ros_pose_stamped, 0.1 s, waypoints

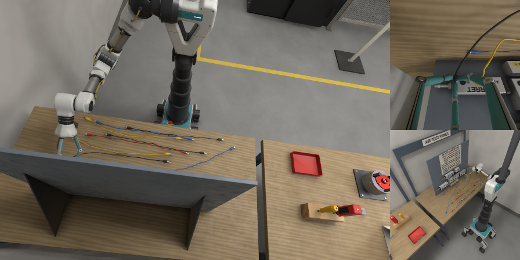R 664 -459 928, 73 0 -68, 33 87 37, 12, tips 0 -11 199, 8 8 198, -13 8 199. Base. Camera 911 23 1964, -45 7 -89, -10 99 13
pose: {position: {x: 0.6642, y: -0.4593, z: 0.9278}, orientation: {x: 0.234, y: 0.886, z: 0.105, w: 0.386}}
gripper: {position: 0.0123}
thumb: {thumb_x: 0.0000, thumb_y: -0.0110, thumb_z: 0.1995}
index: {index_x: 0.0077, index_y: 0.0083, index_z: 0.1978}
middle: {middle_x: -0.0132, middle_y: 0.0077, middle_z: 0.1993}
base: {forward: 0.0000, left: 0.0000, turn_left: 0.000}

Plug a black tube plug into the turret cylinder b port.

pose: {position: {x: 0.6645, y: -0.4591, z: 0.9276}, orientation: {x: 0.236, y: 0.885, z: 0.103, w: 0.388}}
gripper: {position: 0.0000}
thumb: {thumb_x: 0.0000, thumb_y: -0.0029, thumb_z: 0.1970}
index: {index_x: 0.0031, index_y: -0.0044, index_z: 0.1940}
middle: {middle_x: -0.0130, middle_y: 0.0076, middle_z: 0.1993}
base: {forward: 0.0003, left: 0.0005, turn_left: 0.001}
